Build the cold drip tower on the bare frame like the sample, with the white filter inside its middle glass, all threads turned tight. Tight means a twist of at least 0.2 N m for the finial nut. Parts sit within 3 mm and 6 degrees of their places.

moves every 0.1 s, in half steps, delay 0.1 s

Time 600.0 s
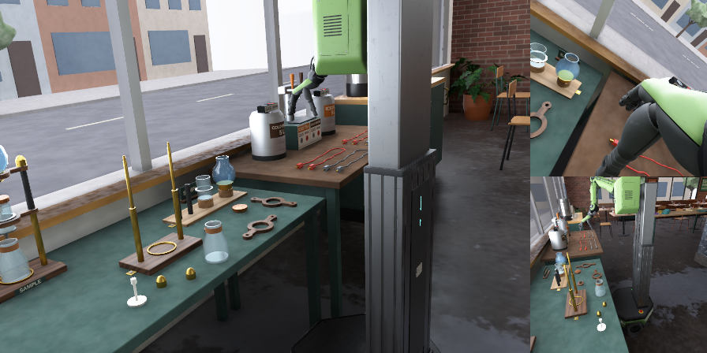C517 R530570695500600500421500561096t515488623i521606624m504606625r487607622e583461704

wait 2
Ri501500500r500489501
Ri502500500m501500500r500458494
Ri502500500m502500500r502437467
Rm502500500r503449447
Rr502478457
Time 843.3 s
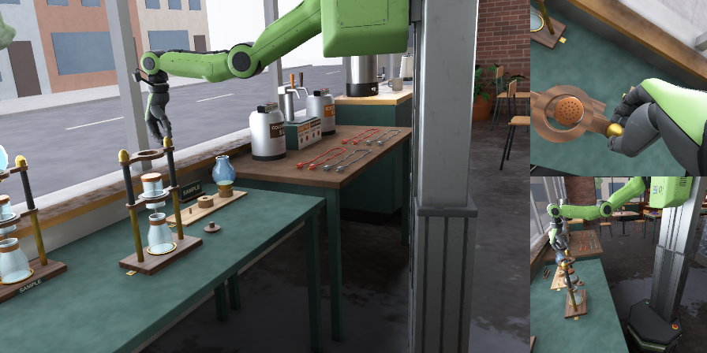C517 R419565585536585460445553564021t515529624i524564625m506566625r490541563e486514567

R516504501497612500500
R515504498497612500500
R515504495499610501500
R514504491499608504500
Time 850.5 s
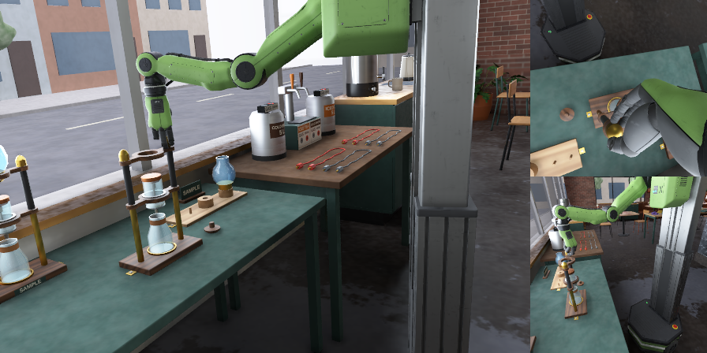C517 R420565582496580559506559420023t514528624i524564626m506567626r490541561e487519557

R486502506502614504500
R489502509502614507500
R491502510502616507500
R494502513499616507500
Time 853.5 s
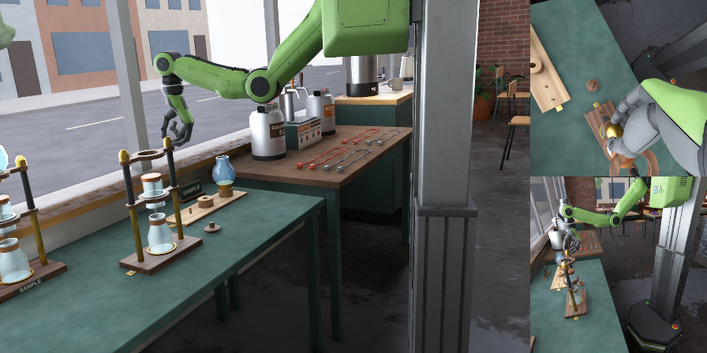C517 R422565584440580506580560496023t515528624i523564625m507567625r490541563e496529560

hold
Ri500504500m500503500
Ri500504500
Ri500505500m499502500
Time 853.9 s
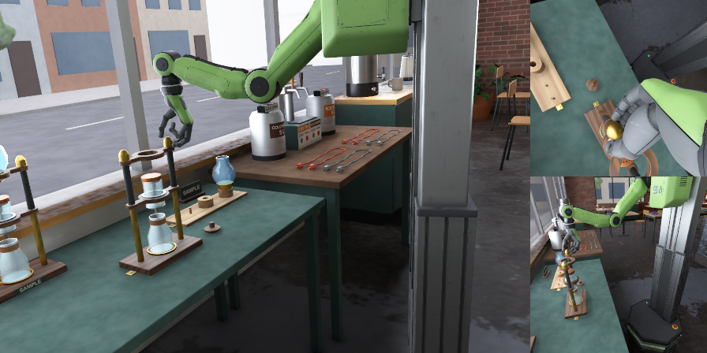C517 R421565584440580506580560496034t515522625i524570625m507571625r490541566e496529560

Ri500501500
R500500500500498500500i500499500
R499498501501480499500
R499496504501456499500
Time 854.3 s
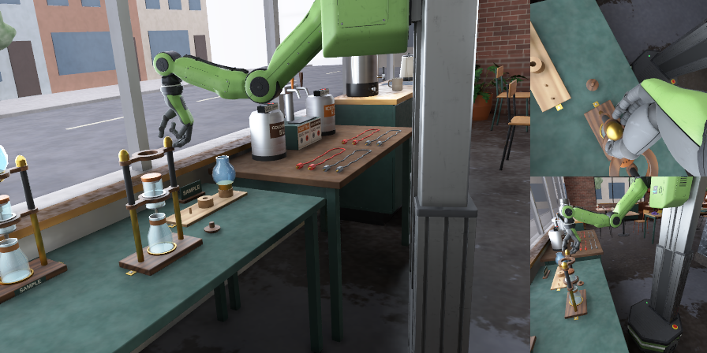C517 R421565584440580506580560497036t515522625i524573625m506572625r490541566e496529560

R498496509503430497500
R495498512503408494500m501500500
R492498512503396494500m501499500
R489500509501392493500
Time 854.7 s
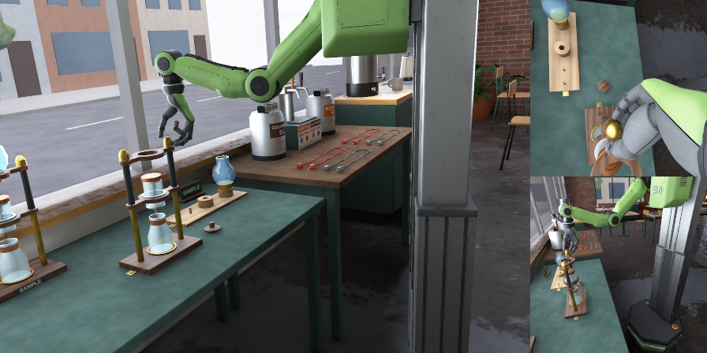C517 R421565584450582473570557544036t515522625i524572625m506573625r490541566e495527564

R489500506501392493500m500499500
R489498503500392494500
R489500503500392497500
R489500501501390499500
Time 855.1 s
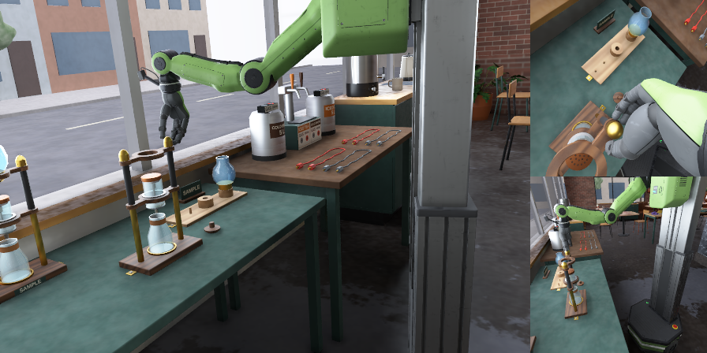C517 R420565584488584447518555582035t515522625i524572625m507572625r490541566e491521567

R489500498503388500500
R490500493503390500500
R490500491501388499500
R491500489503386497500
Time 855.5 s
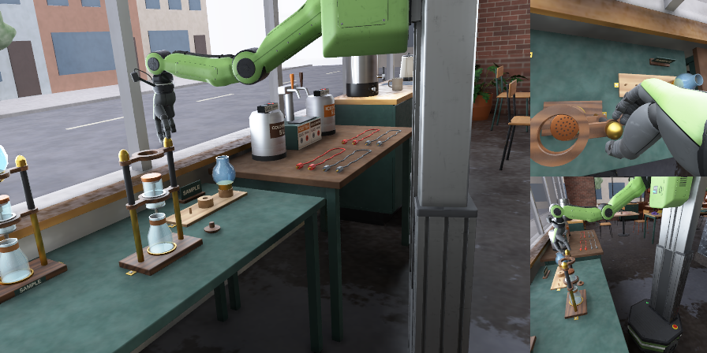C517 R419565584527584454459554574035t515522625i524572625m506572625r490541566e487516567

R494498489503386497500
R496500486503386497500
R499500486503386494500
R502500486503384494500
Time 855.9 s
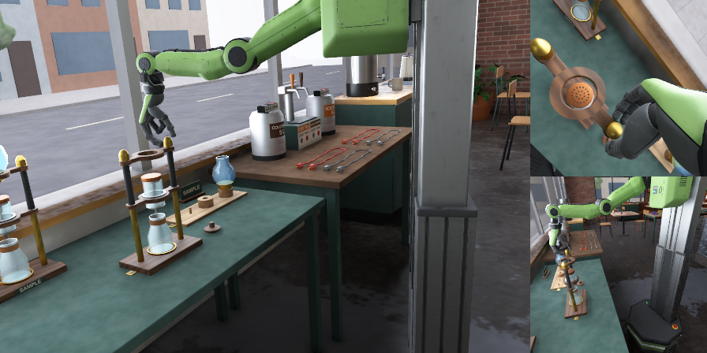C517 R419565584554584493418555518035t515522625i524572625m506572625r490541566e483509565

R504498487503384494500
R506500487501384493500
R509500490500384492500
R511500494498384493500
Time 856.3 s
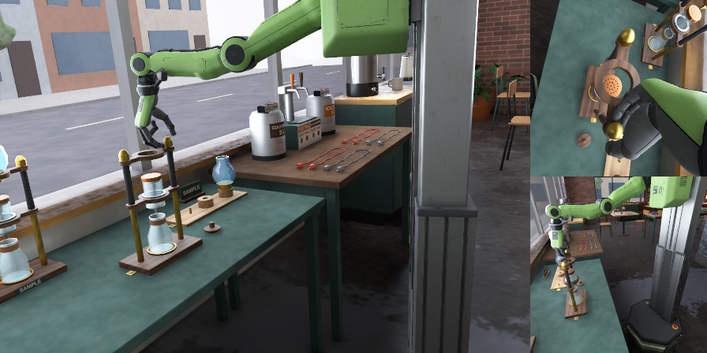C517 R419565583543581539436558450035t515522625i524572625m506572625r490541566e481508561

R512500495498386496500
R515502498500388497500
R516502503500390500500
R513502506500390500500
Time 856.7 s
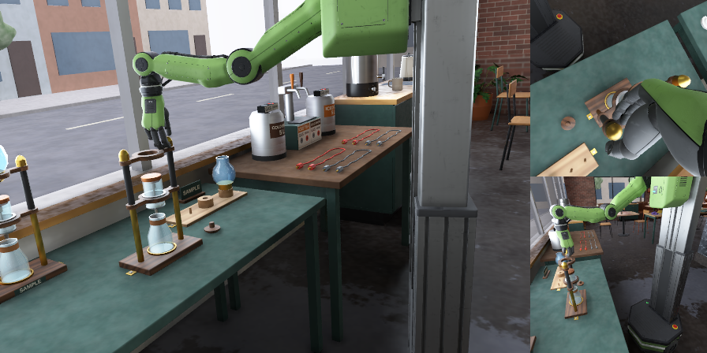C517 R420565582501580559498559420035t515522625i524572625m506571625r490541566e486517558

R510502509501392499500
R511502512503394500500
R508502510503412500500
R505502507501436499500
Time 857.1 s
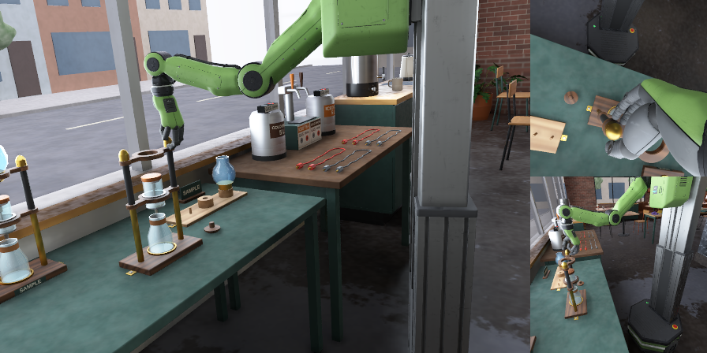C517 R421565583453580538561561449035t515522625i524572625m506572625r490541566e493527557

R502500507501466499500
R500502503t500504500i500497500m500497500
R499500501500498500500t500506500i500495500m500495500
R500500500m499500500
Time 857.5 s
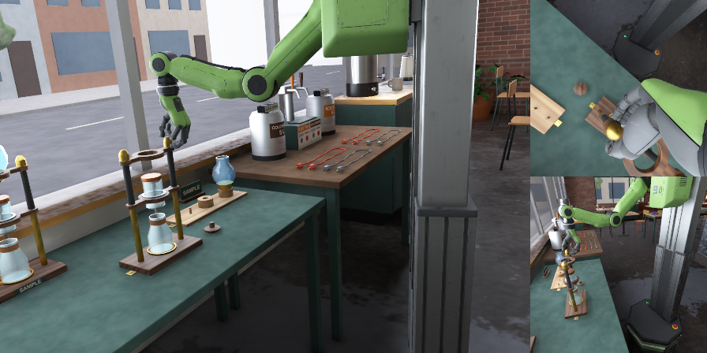C517 R421566583446580528571560464032t515524625i524570625m506571625r490541566e494528558

Rt500505500i500495500m500501500
Rt500502500i500495500
Rt500500499i500495500
Rt501509498i499496499m500495499r500500499
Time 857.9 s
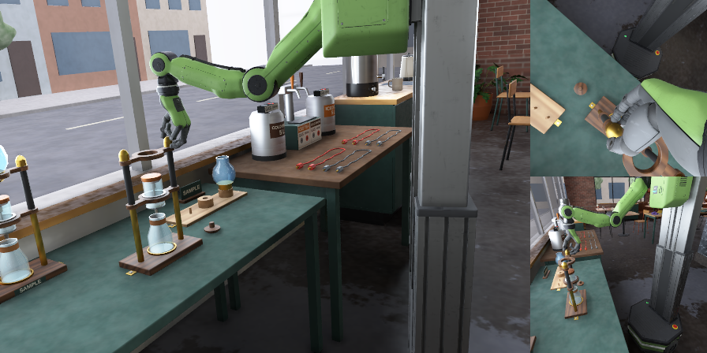C517 R421565583446580528571560465026t515527625i524565626m506571626r490541566e494528558

Rt502519494i499493497m500491497r500500497
R499500501500502500500t501515496i499495498m500494498
R499502499500520500500i499494498m500495498r500500497
R497502494499544501500t501512497r500500497
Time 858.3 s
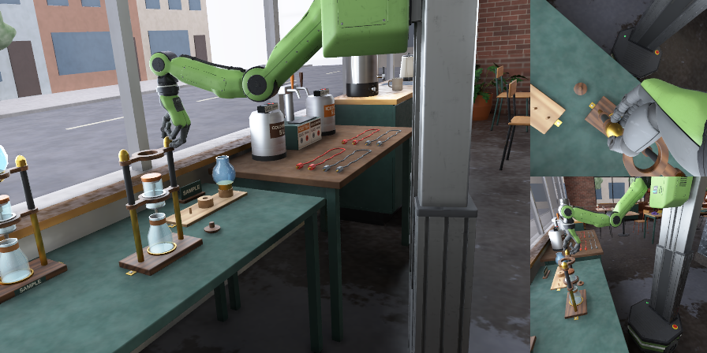C517 R421565583448580531569560460022t514529624i524564625m507568625r490541563e494527558

R494502492497572500500t502509498i499496499m500496499
R490502491497596500500r500501499
R488502492497606500500
R486502495500610500500t503507499i500498500m499498500
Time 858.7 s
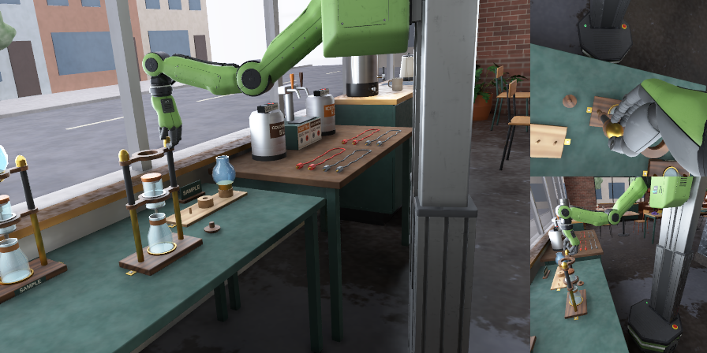C517 R421565582472580553537560429022t513529624i524564625m507568625r490541561e490524557

R486502498500610500500
R486502501501612501500
R486502504502614504500
R488504508502614507500
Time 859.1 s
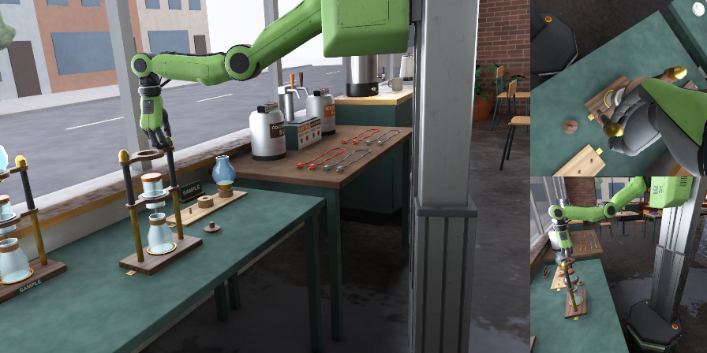C517 R419565582526580554464560428022t514529624i524565625m506569625r490542561e482511559

R491504510502616507500t504507498i499497499m500497499r500499501
R492502512499616507500
R496504513499616507500
R498504514499616507500
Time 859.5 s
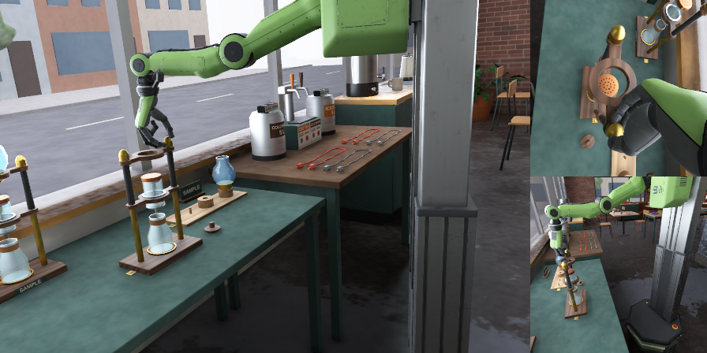C517 R419565583553582523422557474022t515530624i524565625m506568625r490541562e481506562

R501504514497616506500
R505504515497616506500
R508504512499616504500t503508498i499496499m500497499
R509504511497614503500t502509498i499495499
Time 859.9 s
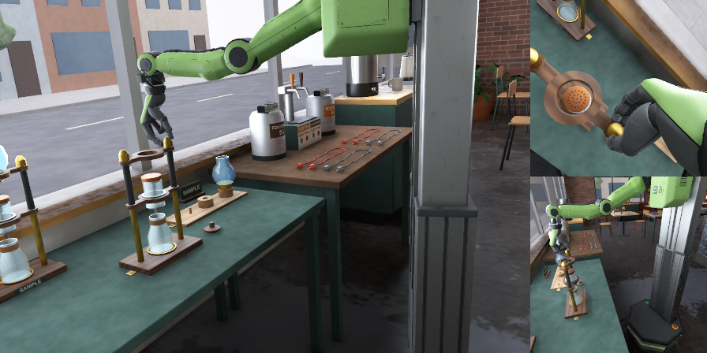C517 R419565584544584469433554551022t515530624i524564625m506568625r490541562e485511567

R513504509497612503500t502510498m500496499r500501499
R514504505499612501500t502512497i499494498
R516504503497612500500t503513496m500495498
R516504501497610500500
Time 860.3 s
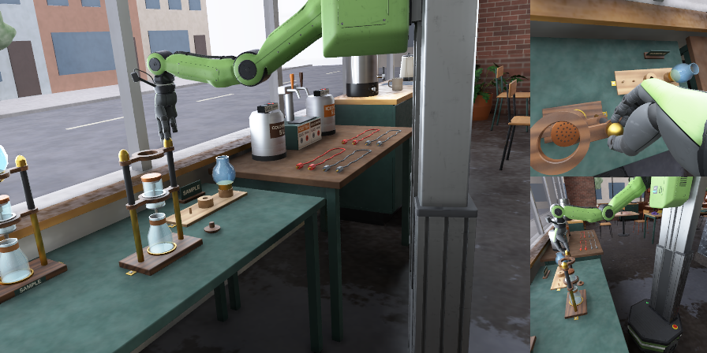C517 R419565585510584447484554583021t515530624i524564625m506568625r490541561e489518567

R514504496499608501500t503515496i499493498m500493498r500500499
R514504494499608504500
R514504491499608504500t502517495i499492498m500492498r500500498
R511504488497608506500t503519494m500492497
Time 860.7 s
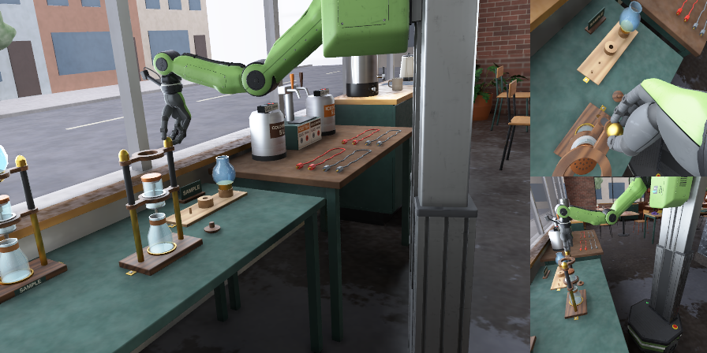C517 R420565585461583461554556563020t515530624i524563625m506567625r490542560e495526565

R509504487497606506500
R506504484496604504500
R503504484496586504500
R502504486497564503500
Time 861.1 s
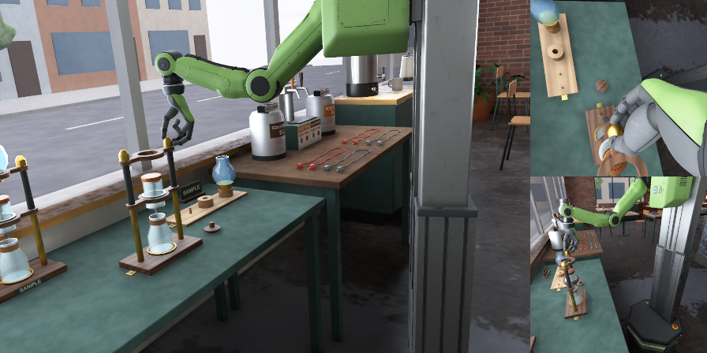C517 R421565585440580498580560510019t513531624i524561624m506568624r490542559e496529561

R499504489497536500500t506517495r500501499
Rt506516496i499497499
hold
hold
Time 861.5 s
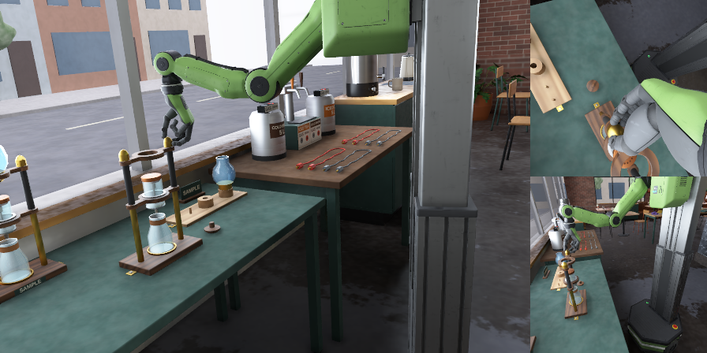C517 R422565584441580507580560496018t514531624i524560624m506567624r490542558e496529560

Rt505513496i499498499m500494498
Rt502505499i500499500m500498500
Rt500499500i500501500m500501500
Rt500498500i500502500m500502500
Rt500497500i500503500m500504500
R498504496t500496500i500504500m500505500
Rt500493500i500508501r500499503
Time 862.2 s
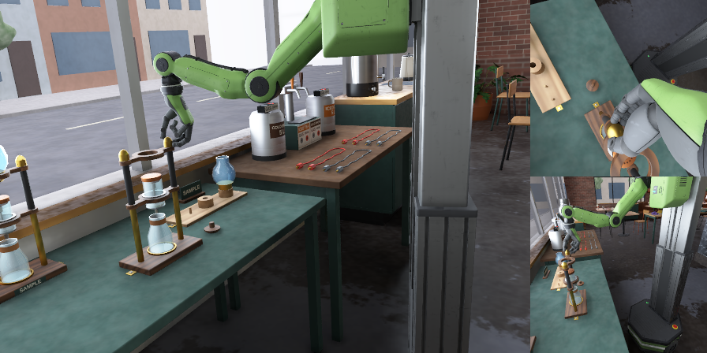C517 R421566584441580506580560496026t514527624i524564624m507571624r490542558e496529560

Rt501493500i500509501m500502501r500499505
Rt501496500i500508501m500503502r500498506
Rt501499500r500499505
R500502500500498500500
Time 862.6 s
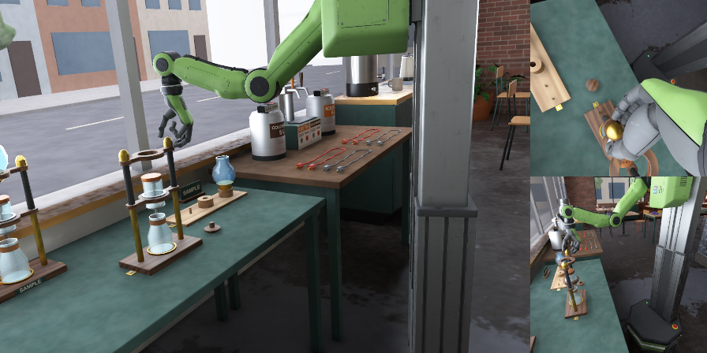C517 R421565584441580506580560496037t515521624i524573626m507572625r490540564e495529560

R499500501500482500500t500501500i500499500m499504501
R499496504501464499500
R498496509503440497500
R496498510503420497500m500499500
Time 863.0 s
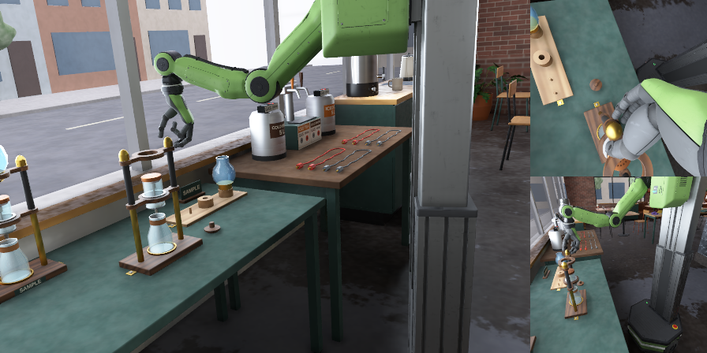C517 R421565584441581495580559512037t515522624i524572626m506575626r490541566e496529560

R495500509503412494500m501497500
R493498507503412494500
R490498508506410500500m500498500
R493500505509408505500
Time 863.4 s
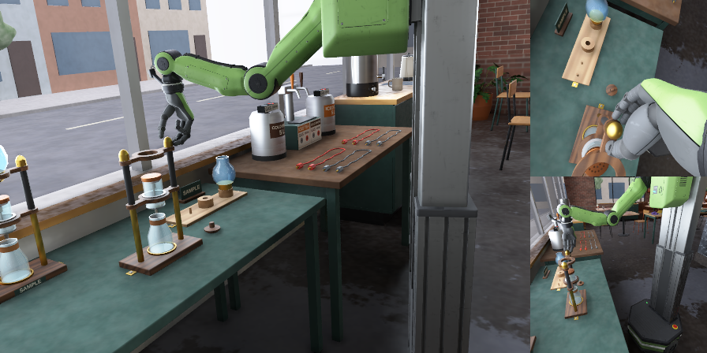C517 R420565584459583462557556560036t515522624i524572626m507573626r490541566e495527564

R494500503515406513500
R496500499522404523500
R496502496528406525500
R497502492534406522500
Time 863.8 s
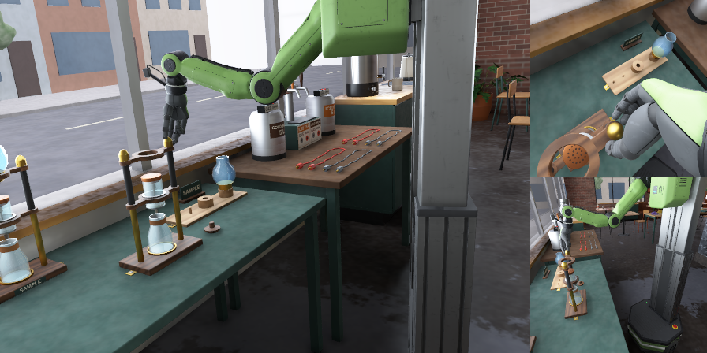C517 R420565585483587453487545588036t515522624i524572626m506572626r490541566e501532565

R497502492538408515500
R495504490537410507500
R494504492537412495500
R494502492535414488500
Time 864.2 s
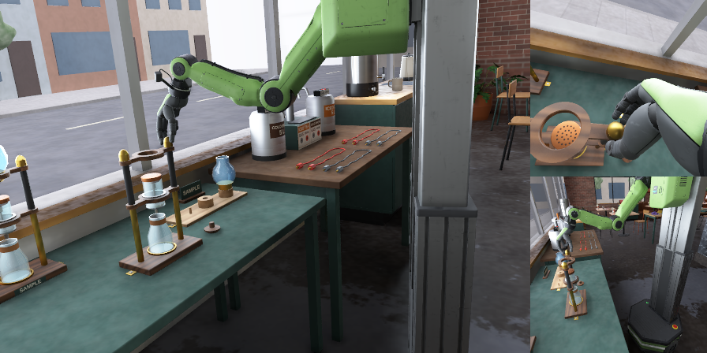C517 R420566584501596471434523572036t515522624i524572626m506572626r490541566e505536563

R494500489535414485500
R497500489535412485500
R498502490535414485500
R500502492533416487500
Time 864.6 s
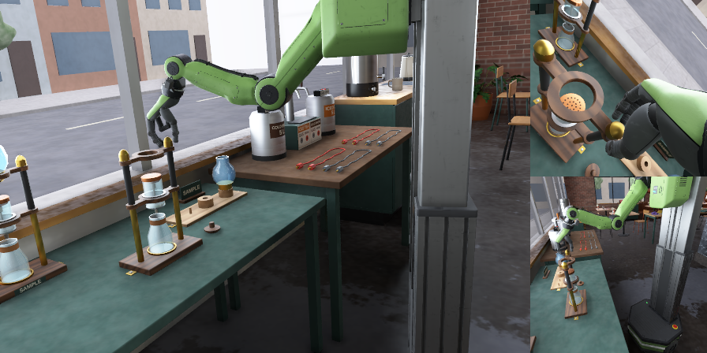C517 R420567583521597509403520515035t515522624i524572626m506572626r490541566e501534560

R502502491529428489500
R503502494521448492500
R503504494511472494500
R503504494503490497500t500503500m500496500
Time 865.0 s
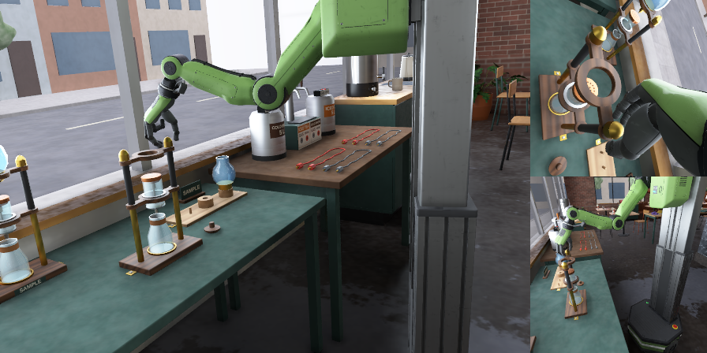C517 R419566584518593533405526480036t515522624i523574626m506572626r490541566e500534559

Rt500505500i501499500m500494500
hold
Rt500504500m500494500
Rt500504500m500494500
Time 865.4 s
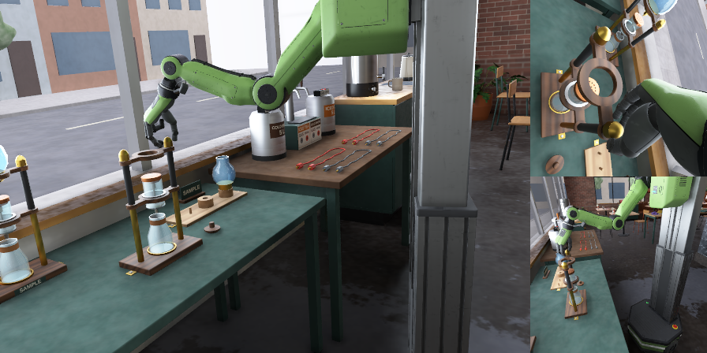C517 R419566584518593533406526479028t515527624i523573626m506566626r490541566e500534558

Rt500504500m500494500
Rt500500499m500499500
Rt501512497i500493499m500494497r500500499
Rt503524492i499487497m500488494r500500497
Rt504534486i499481495m499483492
R504504496499502499500m499484492r500500497
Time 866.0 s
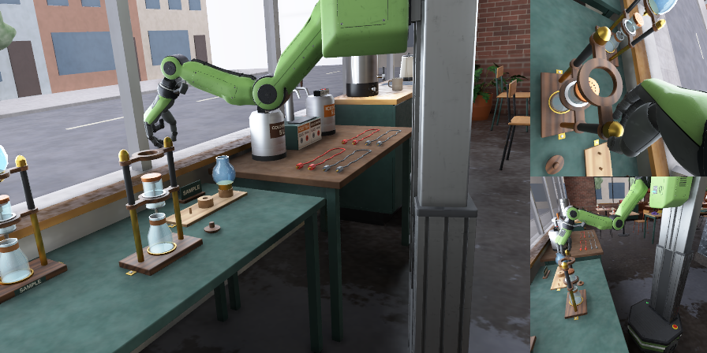C517 R419566584518593533406526479024t515529624i523573626m506562625r490541564e500534558

R503504497494512500500t504533486i499481495m499484492r500500497
R501504496489524501500
R501506496483540504500r500500497
R501506499479552505500
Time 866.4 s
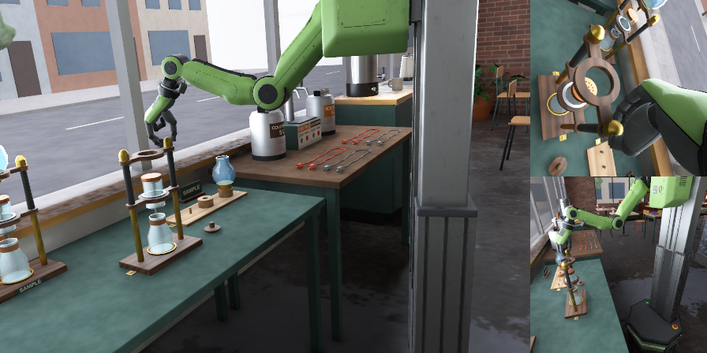C517 R420566584519594529404524487020t515531623i522570625m505561625r490541561e500534559

R501506499475558507500i500489497m500484492r500501497
R500506500475560507500
R501506501476560508500
R503506500475560510500t510530487i498491497m500483492r500501499
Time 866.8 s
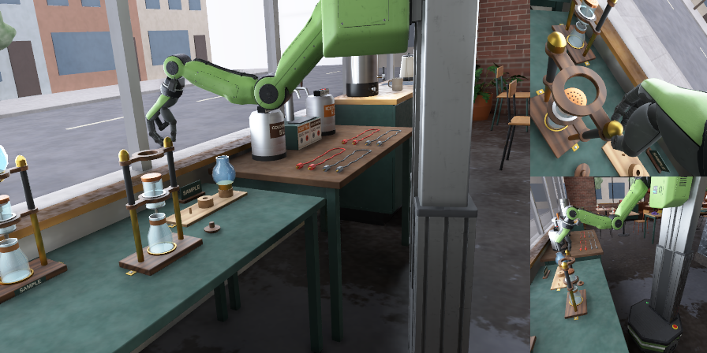C517 R420566584520598505404519523016t510532623i524565624m505561625r490541557e501534561

R503508500475562510500
R503508500475560510500t514529487m500482491
R501508499479550508500
R500508497485536505500
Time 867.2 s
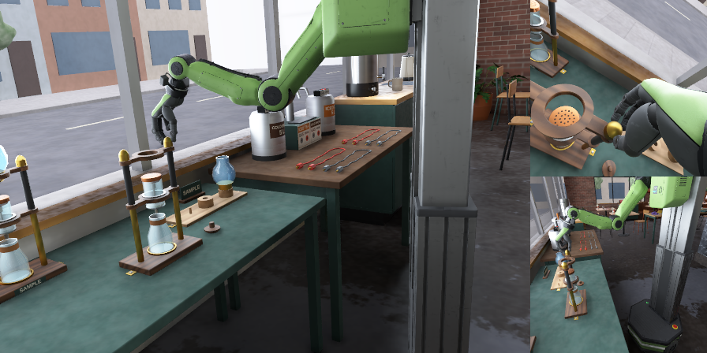C517 R420566584507598479423519561014t508534622i524565624m503561625r490542556e504536563

R498508496490522502500
Rt515528487i498489496r499501499
Rt514527488i498488496m503487493
hold
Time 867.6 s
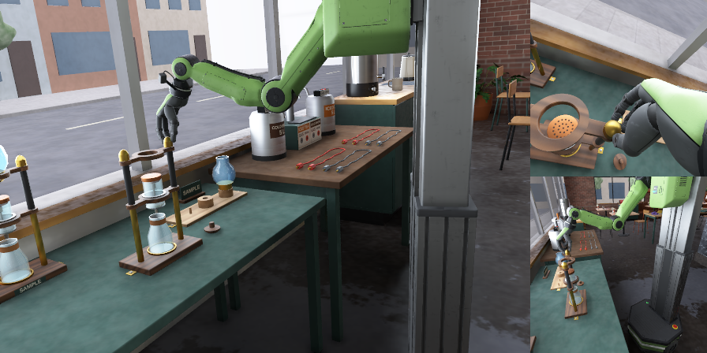C517 R421566585502596473431521569011t510535622i524566624m503558624r490543556e505536563

Rt511522491i498490497m501489495
R489506488t502509497i499496499m499496498
R488506486t497500500i500501500m498500500
Rt499498500i500502500m499502500
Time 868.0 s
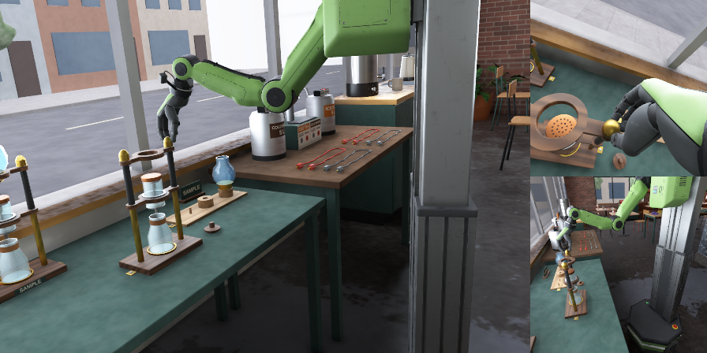C517 R421566585502596473431521569012t511535622i523566624m504558624r489543556e505536563

R492506490t500497500i500503500m499504500
R492506490t501496500i500504500m499506501
Rt503490501i500507500m500514502r501498504
Rt506489502i500504501m502515503r501497506
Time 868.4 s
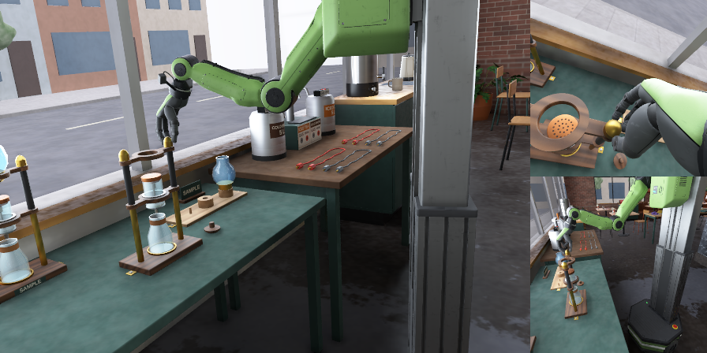C517 R421567584502596473431521569019t509531622i523570624m503560623r489543556e505537563

Rt506491502i500500501m503513502r501498507
R501500501t503497501m503503500r500499506
R503500503500500500500m502498500r500500504
R500498500504492498500t500502500r500500503
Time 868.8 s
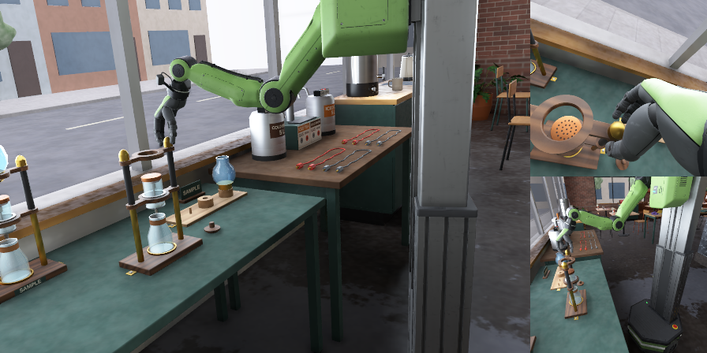C517 R420567584502596473431521569039t515520624i523572625m505576626r490540563e505536563

R497494497508480497500
R496494496514466494500
R495498493517454491500
R495500493519450491500
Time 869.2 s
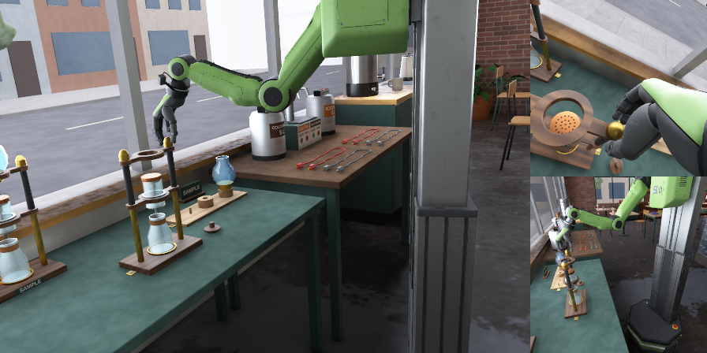C517 R420566584509598480422519560035t515522624i523572625m506572626r490540566e504536563

R497500494519450491500
R500500494521450492500
R500500494519450493500
R500504494517458493500
